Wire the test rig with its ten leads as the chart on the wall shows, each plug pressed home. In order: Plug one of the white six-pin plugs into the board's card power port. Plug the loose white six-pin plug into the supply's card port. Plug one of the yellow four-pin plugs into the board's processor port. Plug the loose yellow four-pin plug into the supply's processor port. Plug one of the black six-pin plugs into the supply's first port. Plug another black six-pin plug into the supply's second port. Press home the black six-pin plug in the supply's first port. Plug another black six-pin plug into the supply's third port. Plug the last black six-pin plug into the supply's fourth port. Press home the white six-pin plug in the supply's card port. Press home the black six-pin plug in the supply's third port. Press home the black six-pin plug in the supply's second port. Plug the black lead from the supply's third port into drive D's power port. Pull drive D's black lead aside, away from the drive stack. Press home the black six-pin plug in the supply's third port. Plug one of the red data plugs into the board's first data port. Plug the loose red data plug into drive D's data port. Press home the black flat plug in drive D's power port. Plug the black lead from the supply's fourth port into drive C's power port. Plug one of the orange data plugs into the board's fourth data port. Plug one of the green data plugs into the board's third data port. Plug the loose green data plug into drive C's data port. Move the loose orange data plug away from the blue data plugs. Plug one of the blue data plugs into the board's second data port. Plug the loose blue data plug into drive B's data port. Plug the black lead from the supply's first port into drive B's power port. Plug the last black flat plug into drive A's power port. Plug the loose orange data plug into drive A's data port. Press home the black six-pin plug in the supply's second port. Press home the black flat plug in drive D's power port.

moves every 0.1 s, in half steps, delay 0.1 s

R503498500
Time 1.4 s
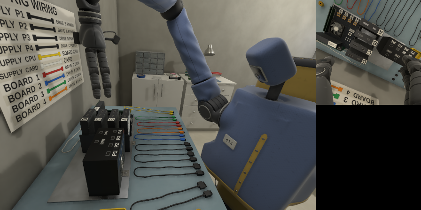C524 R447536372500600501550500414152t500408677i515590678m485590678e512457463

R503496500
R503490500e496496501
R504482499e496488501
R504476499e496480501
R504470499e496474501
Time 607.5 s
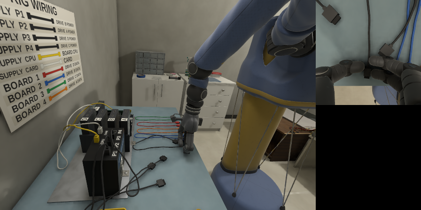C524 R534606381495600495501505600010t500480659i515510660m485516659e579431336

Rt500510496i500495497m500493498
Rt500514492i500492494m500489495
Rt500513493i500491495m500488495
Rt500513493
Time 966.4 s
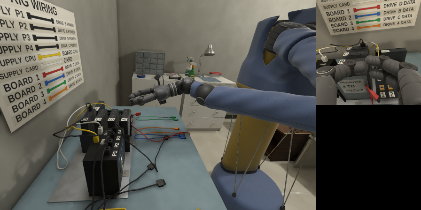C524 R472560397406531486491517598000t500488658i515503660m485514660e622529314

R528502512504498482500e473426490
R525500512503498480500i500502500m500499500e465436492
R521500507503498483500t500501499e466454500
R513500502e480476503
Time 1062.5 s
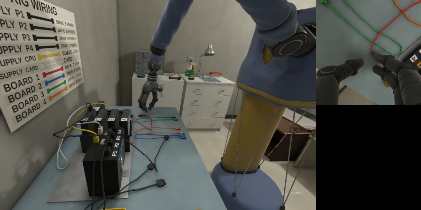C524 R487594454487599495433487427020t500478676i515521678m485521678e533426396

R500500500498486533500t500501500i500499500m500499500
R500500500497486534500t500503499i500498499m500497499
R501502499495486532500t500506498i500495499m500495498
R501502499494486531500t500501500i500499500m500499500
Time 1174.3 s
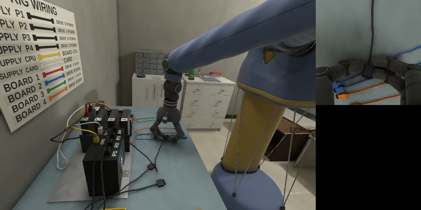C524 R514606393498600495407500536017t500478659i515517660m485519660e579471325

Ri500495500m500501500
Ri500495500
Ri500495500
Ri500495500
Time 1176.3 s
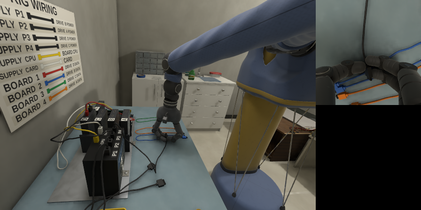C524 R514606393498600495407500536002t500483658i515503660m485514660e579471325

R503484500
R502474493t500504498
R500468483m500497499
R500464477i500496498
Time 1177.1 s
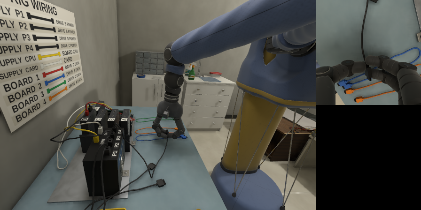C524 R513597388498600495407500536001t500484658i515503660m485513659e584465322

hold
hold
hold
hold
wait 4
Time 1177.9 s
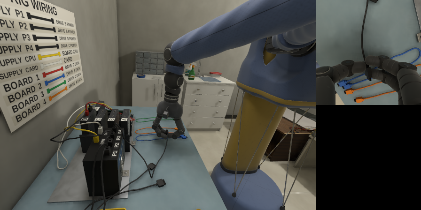C524 R513597388498600495407500536001t500484658i515503660m485513659e584465322

Rm500497499
Rt500504498
hold
hold
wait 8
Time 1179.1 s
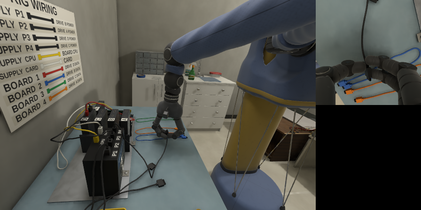C524 R513597388498600495407500536001t500484658i515503660m485513659e584465322

hold
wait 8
R504506484499510499500
R507514468499520499500
R509518461500524500500t500505498m500497499
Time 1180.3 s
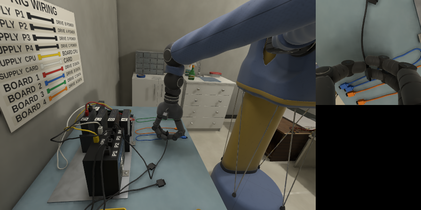C524 R514599385499600495409501541001t500484658i515503660m485513659e584465322

R508518465500522503500m500496499
R506518477499514501500t500506497i500495497m500496498
R503518492500506500500m500495498
R500516500t500506497
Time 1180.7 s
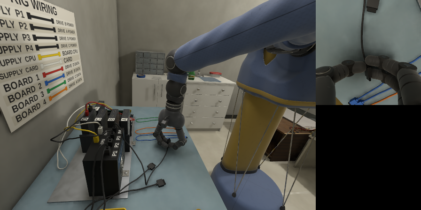C524 R515603379497600495415500552000t500484658i515502660m485512659e589466320

R501514501
hold
hold
Rt500506497
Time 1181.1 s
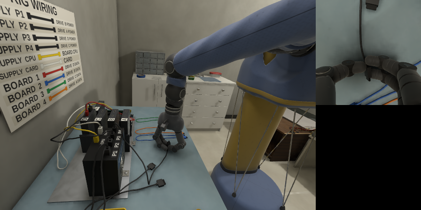C524 R515606378498600495415500552000t500485658i515502660m485511659e588468319

hold
R501498501
Rt500504498i500499498m500498499
Rt500495500i500512500m500508500
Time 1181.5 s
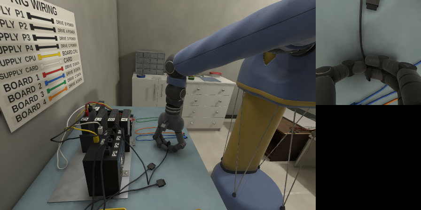C524 R515606378498600495415500552000t500485658i515503660m485512659e588468319

Rt500484502i500526501m500518501
Rt500481501i500521500m500518500
Ri500520500m500515500
Rt500490500m500510500
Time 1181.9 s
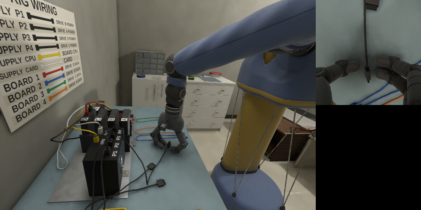C524 R515606378498600495415500552034t500470659i515525660m485528660e588468319

Rt500493500
Rt500495501
Rt500501500m500502501
R499498504t500502501
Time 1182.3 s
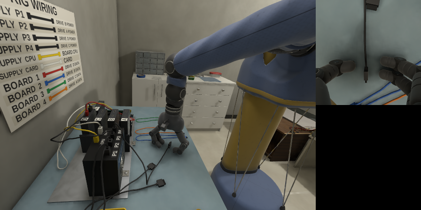C524 R515606378497600496415500552050t500462659i515533660m485534659e588468319

R497496506t500505500i500498499m500498500e486498508
R496496504t500506499i500496499m500496500e486498508
R496496504t500506498i500495498m500496499
R496496507t500499500i500502501m500501501
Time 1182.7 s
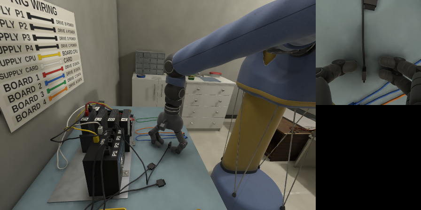C524 R514606379498600495415500552041t500467659i515531659m485532659e587467320

R497496506
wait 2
Rt500499500
Rm500501500
hold
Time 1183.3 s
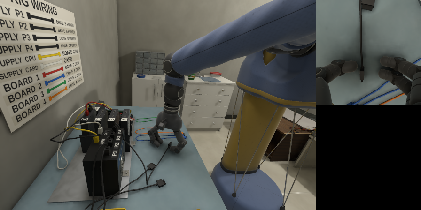C524 R513606379497600495415500552046t500465659i515534660m485533660e586467321

R503496503
R506492509500490500500m500501500
R508486514499480501500
R510488516499484501500
R508494514
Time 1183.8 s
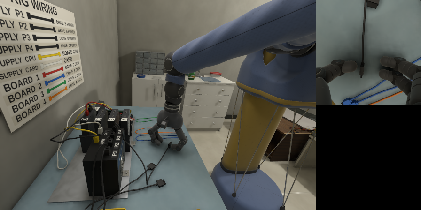C524 R514605381497600495410500545046t500465659i515534660m485534660e586467321

R501498513
R493500510
R490500510
R490498510
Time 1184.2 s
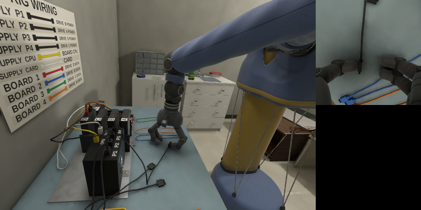C524 R513605383497600495410500544046t500465659i515534660m485534660e585468321

R489498508
R490498507
R490498507
R491498506
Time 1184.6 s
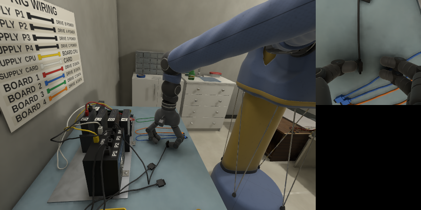C524 R511605384498600495410500544046t500465659i515534660m485534660e583469322

R503496494
R516496482
R519498479
R514500486
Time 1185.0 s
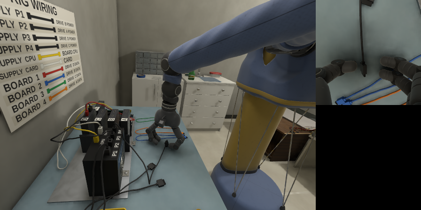C524 R512605382498600495410500544046t500465659i515534660m485534660e584469322

R507500496
hold
hold
hold
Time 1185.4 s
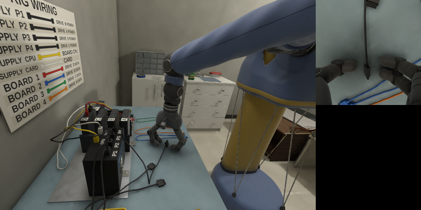C524 R513606381497600495410500544046t500465659i515534660m485534660e586469321

hold
hold
hold
hold
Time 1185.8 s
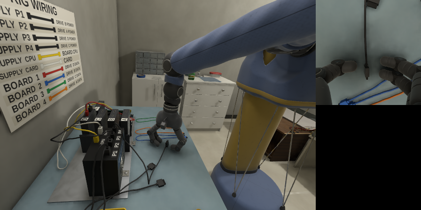C524 R513606381497600495410500544046t500465659i515534660m485534660e586469321

hold
hold
hold
hold
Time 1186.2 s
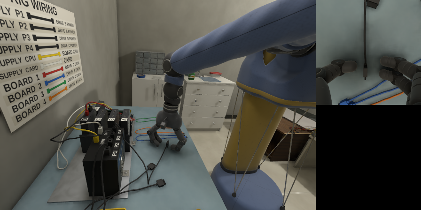C524 R513606381497600495410500544046t500465659i515534660m485534660e586469321

hold
R503484500503498497500
R503472500506494497500
R501468501506494497500
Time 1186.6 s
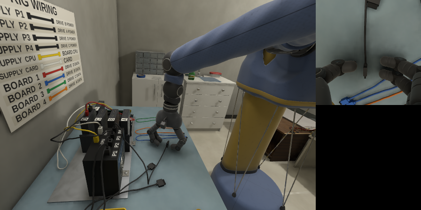C524 R513604381499600496410500543046t500465659i515534660m485534660e586468321

R501470504506494497500
R500480503
hold
hold
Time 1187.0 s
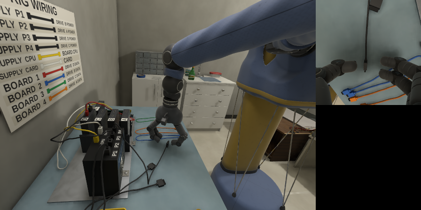C524 R513599381500600499408500540046t500465659i515534660m485534660e589467320

hold
R496496513t500507500i500491500m500492500
R490494521t500511500i500488500m500488500
R484498524t500512500i500488500m500488500
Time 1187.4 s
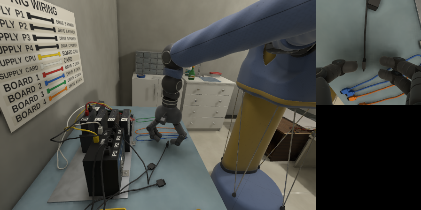C524 R512599382500600499408500540039t500469659i515529661m485530660e588467320

R486500522t500500499i500500499m500500499
R493504515t500500499i500499499m500500499e483506508
R497506506t500501500i500496500m500495500e489506506
R496502504i500495500m500496500
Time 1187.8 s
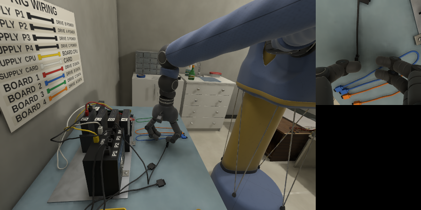C524 R509600386500600499408500540027t500474658i515523660m485525659e583467322

R491498506t500505500m500496500
R489498508t500501500i500499500m500499500
R489498508t500502498i500498499m500498499
R489498508t500499500i500499500m500500501
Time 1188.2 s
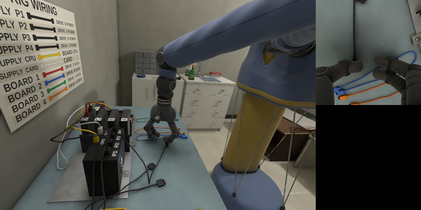C524 R507601387500600499408500540019t500478659i515519660m485520660e581468323

R489500508t500502499i500498499m500498499
R490502507t500502501i500500501m500499501
R491504506t500502500i500499500m500499500
R491506506t500499501i500501501m500501501
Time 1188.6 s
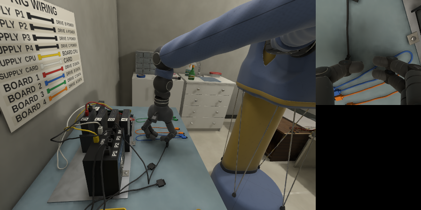C524 R504602388500600499408501540016t500480658i515518660m485519660e579469325

R493508507t500500501m500500501
R494508506m500500501
R496510504m500499500
hold
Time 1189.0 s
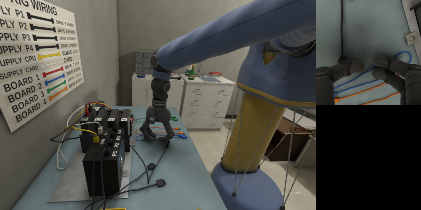C524 R502604389501600499408501540016t500480659i515518660m485519661e577470326

R501498501
hold
hold
hold
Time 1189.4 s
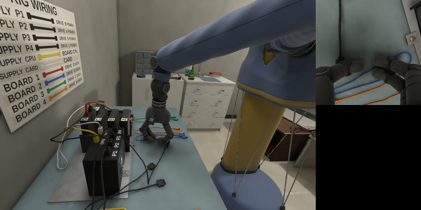C524 R502605389500600499408500540016t500480659i515519660m485518660e576471326

R501486501t500496500i500504500m500504500
R501476501t500490500i500510500m500510500
R507472499500498500500
R513476496499498501500
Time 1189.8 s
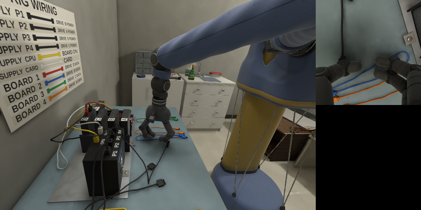C524 R502602389500600499408500539029t500473659i515525660m485524660e577470326

R524484488497496503500
R534492478496494501500
R540496472496494501500
R540496475494496503500
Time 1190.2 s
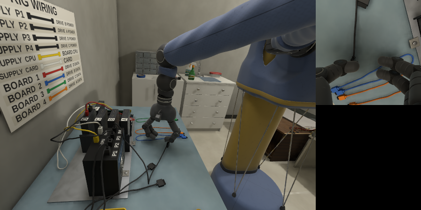C524 R508599385499600497407500536036t500470659i515528660m485528661e582467323

R526496483
R510498496499498499500
hold
hold
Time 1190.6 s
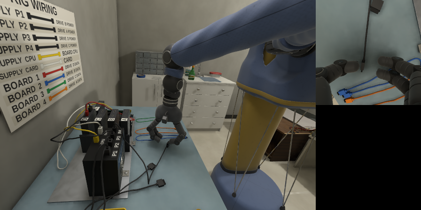C524 R512599382498600495406500534036t500470659i515528660m485528661e586466321

R506498500513504496500t500506500i500495500m500495500e516510490
R511500497527506490500t500507500
R514502495534506486500i500495500m500494500
R513506496533506488500t500499499i500499499m500499499
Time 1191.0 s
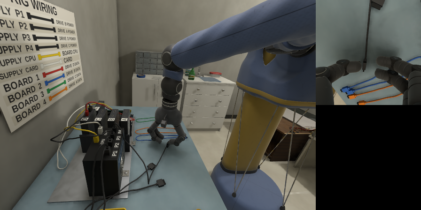C524 R513600381503600507407500537027t500475659i515524660m485524660e590468318

R509510497524504490500t500501499i500498499m500498499
R504514501516502493500t500498500i500499500
R503514503t500501499i500498499m500497499
R503514500503500500500t500502500i500499500m500499500
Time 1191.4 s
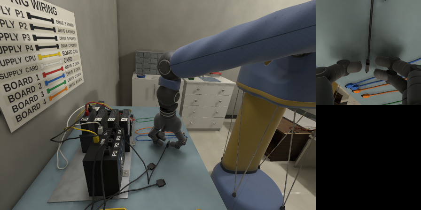C524 R515603381510597523408500539025t500475659i515523660m485522660e595475316

Rt500502499i500499500m500499500
Rt500501501m500501501
R503496503
hold
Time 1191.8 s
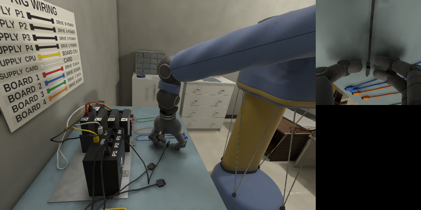C524 R515605381510597524408500539022t500477658i515522660m485521660e596476315

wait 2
R500498503
R500500503
R500502503
R500502503
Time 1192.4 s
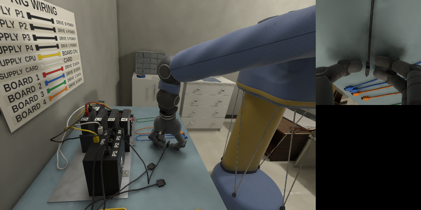C524 R515605381510597524408500539022t500477659i515521660m485522660e595477315

R501502501
R501500501i500501502
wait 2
Rt500505500i500497502m500495500
Ri500496501
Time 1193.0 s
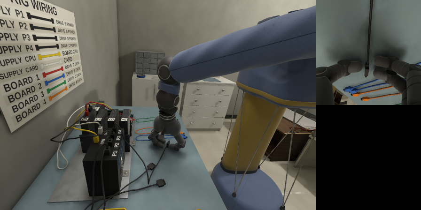C524 R514606381510597523408500540022t500477659i515520659m485522660e595477316

Rt500505500m500495500
Rt500504500i500496501m500495500
Rt500503500i500496501m500495500
Rt500504499m500495500
